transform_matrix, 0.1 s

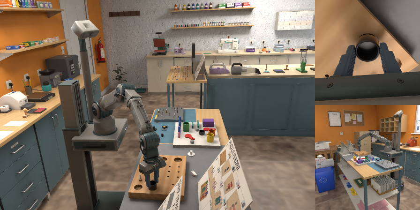R 445 -531 69, 0 0 -100, -68 -73 0, 39. Base. Camera 593 -1512 814, -10 94 -34, 99 9 -4
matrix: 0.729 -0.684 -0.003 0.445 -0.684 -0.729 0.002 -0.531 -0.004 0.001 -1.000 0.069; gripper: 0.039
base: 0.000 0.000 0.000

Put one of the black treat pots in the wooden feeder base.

matrix: 0.729 -0.685 -0.003 0.445 -0.685 -0.729 0.002 -0.530 -0.003 0.001 -1.000 0.064; gripper: 0.029
